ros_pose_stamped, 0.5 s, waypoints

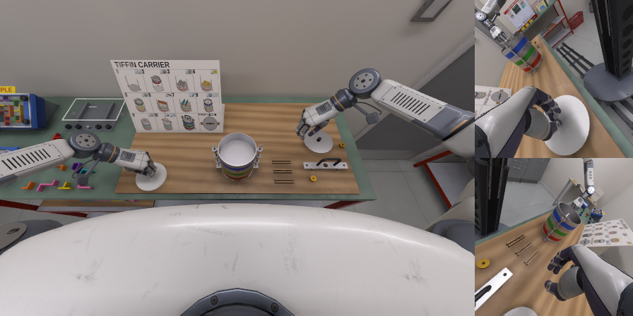R 473 -268 143, 0 0 -100, -20 98 0, 19, tips 15 30 124, 24 64 125, 7 64 125, -10 40 66, -21 39 59. L 350 362 46, -1 0 -100, -1 100 0, 5, tips 15 -36 124, 24 -60 126, 6 -52 124, -10 -40 63, -21 -39 56. Base. Head 0 63. Camera 113 0 648, 45 0 -89, 0 -100 0
right_pose: {position: {x: 0.4728, y: -0.2677, z: 0.1434}, orientation: {x: -0.100, y: 0.995, z: 0.002, w: 0.000}}
right_gripper: {position: 0.0192}
right_thumb: {thumb_x: 0.0151, thumb_y: 0.0296, thumb_z: 0.1245}
right_index: {index_x: 0.0240, index_y: 0.0637, index_z: 0.1251}
right_middle: {middle_x: 0.0066, middle_y: 0.0640, middle_z: 0.1254}
right_ring: {ring_x: -0.0095, ring_y: 0.0400, ring_z: 0.0657}
right_little: {little_x: -0.0209, little_y: 0.0392, little_z: 0.0593}
left_pose: {position: {x: 0.3497, y: 0.3621, z: 0.0456}, orientation: {x: 0.006, y: -1.000, z: 0.002, w: 0.003}}
left_gripper: {position: 0.0053}
left_thumb: {thumb_x: 0.0154, thumb_y: -0.0355, thumb_z: 0.1236}
left_index: {index_x: 0.0242, index_y: -0.0596, index_z: 0.1256}
left_middle: {middle_x: 0.0062, middle_y: -0.0521, middle_z: 0.1243}
left_ring: {ring_x: -0.0096, ring_y: -0.0402, ring_z: 0.0625}
left_little: {little_x: -0.0206, little_y: -0.0390, little_z: 0.0560}
base: {forward: 0.0000, left: 0.0000, turn_left: 0.000}
head: {pan: 0.001, tilt: 1.101}

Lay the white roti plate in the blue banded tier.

right_pose: {position: {x: 0.4726, y: -0.2679, z: 0.1435}, orientation: {x: -0.100, y: 0.995, z: 0.002, w: 0.001}}
right_gripper: {position: 0.0198}
right_thumb: {thumb_x: 0.0148, thumb_y: 0.0297, thumb_z: 0.1245}
right_index: {index_x: 0.0241, index_y: 0.0644, index_z: 0.1251}
right_middle: {middle_x: 0.0066, middle_y: 0.0639, middle_z: 0.1255}
right_ring: {ring_x: -0.0096, ring_y: 0.0399, ring_z: 0.0656}
right_little: {little_x: -0.0214, little_y: 0.0392, little_z: 0.0587}
left_pose: {position: {x: 0.3554, y: 0.3163, z: 0.1416}, orientation: {x: 0.004, y: -1.000, z: 0.000, w: -0.001}}
left_gripper: {position: 0.0000}
left_thumb: {thumb_x: 0.0165, thumb_y: -0.0484, thumb_z: 0.1192}
left_index: {index_x: 0.0220, index_y: -0.0491, index_z: 0.1221}
left_middle: {middle_x: 0.0060, middle_y: -0.0479, middle_z: 0.1223}
left_ring: {ring_x: -0.0096, ring_y: -0.0403, ring_z: 0.0586}
left_little: {little_x: -0.0207, little_y: -0.0395, little_z: 0.0531}
base: {forward: 0.0000, left: -0.0005, turn_left: 0.000}
